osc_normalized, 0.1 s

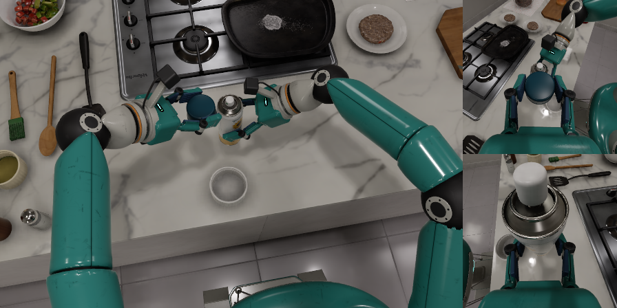R 566 82 160, 8 79 -60, 99 -11 0, 51. L 541 135 300, 34 -75 -57, -91 -42 1, 51. Camera 200 142 954, 35 -6 -94, -17 -98 0

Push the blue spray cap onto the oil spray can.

[0.000, 0.000, 0.000, 0.000, 0.000, 0.000, 0.14, 0.040, -0.086, -0.001, 0.000, 0.000, 0.000, 0.13]
